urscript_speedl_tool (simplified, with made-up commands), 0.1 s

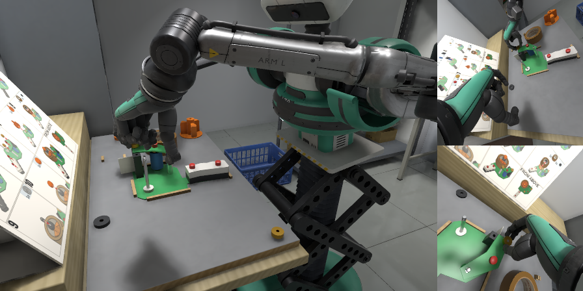R -232 328 709, 0 100 -1, -93 0 -36, 17, tips 15 31 124, 24 64 125, 6 63 125, -10 42 57, -22 41 52. L -105 227 436, -1 100 0, 67 1 -74, 37, tips 15 -11 113, 15 -83 114, 7 -44 74, -10 -40 66, -21 -39 60. Base. Camera 440, 0 43 90, 100 1 0

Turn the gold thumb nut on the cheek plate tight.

right: speedl(in_tool([-0.001, 0.007, 0.000, 0.05, -0.06, 2.10]), a=5)
right: rq_move(249)
right: set_thumb([0.000, 0.000, 0.000])
right: set_index([0.000, 0.000, 0.000])
right: set_middle([0.000, 0.000, 0.000])
right: set_ring([-0.009, 0.014, -0.009])
right: set_little([-0.006, 0.016, -0.016])
left: speedl(in_tool([0.000, 0.000, 0.000, 0.00, 0.00, 0.00]), a=5)
left: rq_move(156)
left: set_thumb([0.000, 0.000, 0.000])
left: set_index([0.000, 0.000, 0.000])
left: set_middle([0.000, 0.000, 0.000])
left: set_ring([0.000, 0.000, 0.000])
left: set_little([0.000, 0.000, 0.000])
set_base([0.000, 0.000, 0.00])
